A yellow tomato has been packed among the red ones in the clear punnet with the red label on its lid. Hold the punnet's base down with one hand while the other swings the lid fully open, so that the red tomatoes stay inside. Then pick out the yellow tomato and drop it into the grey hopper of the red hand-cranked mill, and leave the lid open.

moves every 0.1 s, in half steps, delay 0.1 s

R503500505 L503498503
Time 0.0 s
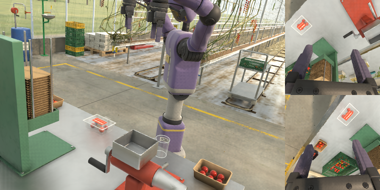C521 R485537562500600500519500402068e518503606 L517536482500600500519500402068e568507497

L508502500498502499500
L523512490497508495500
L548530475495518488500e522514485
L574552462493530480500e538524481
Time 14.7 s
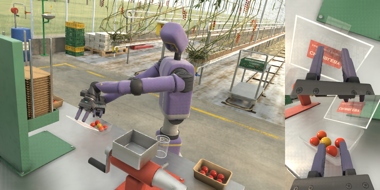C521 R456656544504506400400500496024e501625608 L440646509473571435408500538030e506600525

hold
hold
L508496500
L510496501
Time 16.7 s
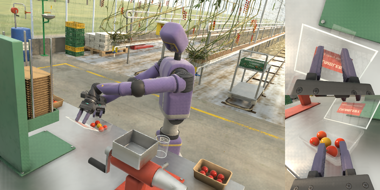C521 R456656543504506400400500496024e501625608 L442646505471570435409500541030e508599519

R507492512 L520466520527482515504
R507482527 L527474524538472520500
R508472541 L532490529546466522503e513490466
R510464558 L536502534550460521500
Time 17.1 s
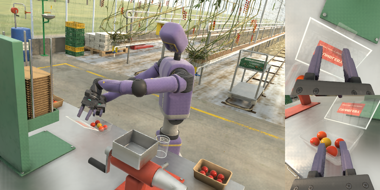C521 R456653547504507400400500496024e501627619 L445642509471580448405482524036e511595510

R509460569 L537510539553454520500
R507464568 L539518539556450517500
R505470559 L539520539559446513500
R505478543 L540522537558446507500
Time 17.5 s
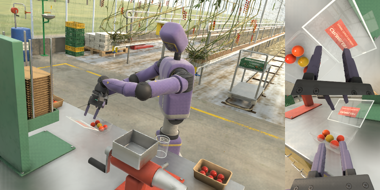C521 R457647560503508400400500497024e503625632 L452644517473591470406468486036e515598504

R504486526 L538524537555448502503
R503492511 L535522534550450497500
L533518531545454493500
R504498501 L528514528537462493500
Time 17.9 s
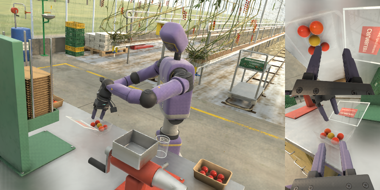C521 R457644566504507400400500496024e504624638 L460649525477597499422481440039e521604498

L523512523529470493500e510510492
L515506512516482496500
hold
hold
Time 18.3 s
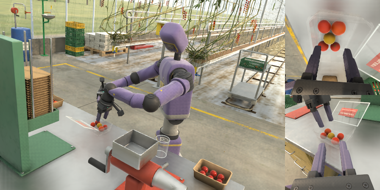C521 R457644566504507400400500496024e504624638 L464652529480597515438499422039e524607495

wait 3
L502498501
hold
L502500501
hold
hold
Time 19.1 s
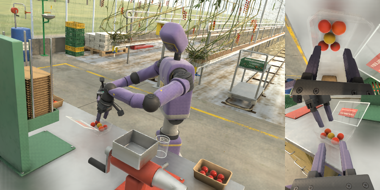C521 R457644566504507400400500496024e504624638 L464652529480597515438500422039e524606496

L500522508
L496546515
L494550517
L493542511
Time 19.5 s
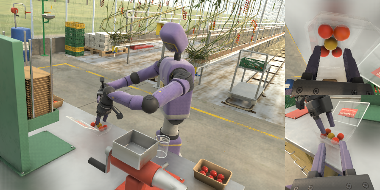C521 R457644566504507400400500496024e504624638 L463660532480597515438500422039e522610499

L497530505
L501518504
L503508503
L502502501
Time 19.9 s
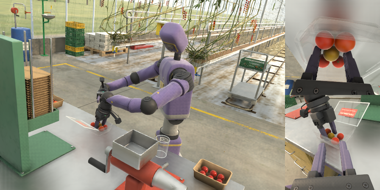C521 R457644566504507400400500496024e504624638 L462665533480597515438500422039e522612500

hold
L504498501502500501497
hold
L504498499500500500497
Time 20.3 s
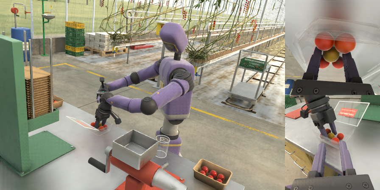C521 R457644566504507400400500496024e504624638 L462665533480597516438500422036e522613500

hold
L502498501500500500497
hold
L504498501500500500497
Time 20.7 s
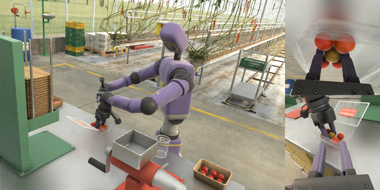C521 R457644566504507400400500496024e504624638 L461665533480597516438500422030e522613500

hold
L504498499500500500497
hold
L502498501
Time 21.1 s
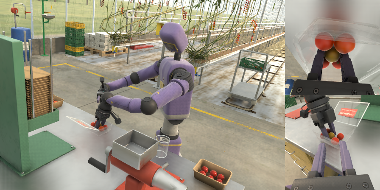C521 R457644566504507400400500496024e504624638 L462665533480597516438500422027e522613500

hold
hold
L507480498
L515466500
L532474521
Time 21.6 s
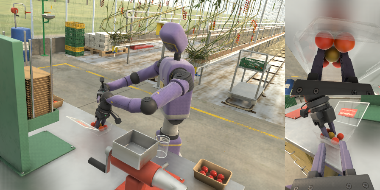C521 R457644566504507400400500496024e504624638 L462664532480597516438500422027e522612500

L544490538
L532498529
L513500512
hold
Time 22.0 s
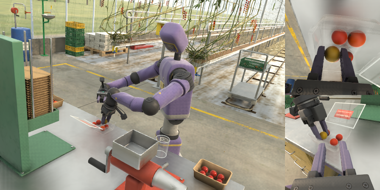C521 R457644566504507400400500496024e504624638 L469660538480597516438500422027e524612498

hold
hold
L504490499
L507478496
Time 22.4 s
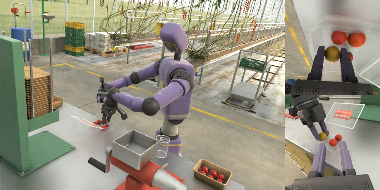C521 R457644566504507400400500496024e504624638 L468661538480597516438500422027e524612498

L510462492
L516448486498500499500
L520440470495504497500
L525436453491510496500
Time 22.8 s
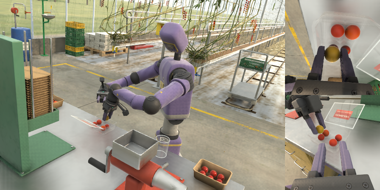C521 R457644566504507400400500496024e504624638 L470653536480597515438500422027e525608495

L530438433485516494500
L532442417482520491500
L536444404478522488500e526456474
L535446398476522490500
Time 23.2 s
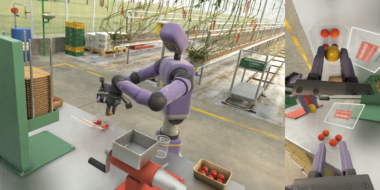C521 R457644566504507400400500496024e504624638 L476639522486599507430495429027e530601488

L536446396474524489500
L536446396474524487500
L536446396476524488500
L536444396474524489500
